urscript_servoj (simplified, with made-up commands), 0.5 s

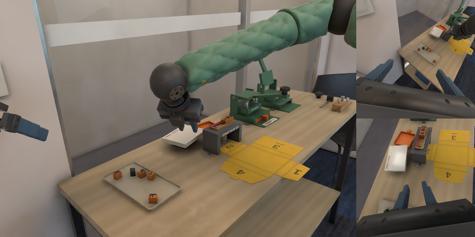R joints 116 25 -110 114 -99 99 134, 722 -56 162, 39 -46 -80, -77 -64 0, 32. L joints 37 57 4 131 -93 91 6, 614 365 300, 59 -50 -63, -67 -74 -4, 110. Torso joints 504. Camera 99 313 478, 82 -44 -37, -49 -87 -4
right: servoj([2.0218, 0.4290, -1.9167, 1.9828, -1.7193, 1.7322, 2.3469])
right: rq_move(181)
left: servoj([0.6521, 1.0010, 0.0756, 2.2810, -1.6156, 1.5894, 0.1055])
left: rq_move(0)
set_torso([0.504])

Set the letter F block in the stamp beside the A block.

right: servoj([1.9848, 0.2907, -1.8795, 2.0313, -1.7769, 1.6729, 2.3203])
left: servoj([0.6541, 1.0008, 0.0741, 2.2809, -1.6157, 1.5897, 0.1062])
